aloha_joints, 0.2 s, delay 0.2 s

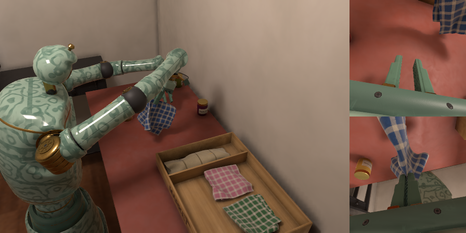R joints 128 -4 -109 41 -100 150 -12, 530 -9 208, -46 2 -89, -3 -100 -1, 3. L joints 92 36 -69 63 151 -94 141, 640 149 85, -4 -78 -62, -100 1 6, 22. Torso joints 202. Base. Camera 239 -1020 906, 28 75 -60, 93 -35 -1
[1.599, 0.625, -1.199, 1.097, 2.631, -1.636, 2.467, 0.20, 2.241, -0.078, -1.909, 0.711, -1.738, 2.619, -0.215, 0.02, 0.202, 0.000, 0.000, 0.000]

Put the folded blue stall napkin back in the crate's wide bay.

[1.600, 0.625, -1.199, 1.097, 2.630, -1.636, 2.468, 0.20, 2.155, 0.131, -1.652, 0.924, -1.626, 2.385, 0.004, 0.03, 0.202, 0.000, 0.000, 0.000]
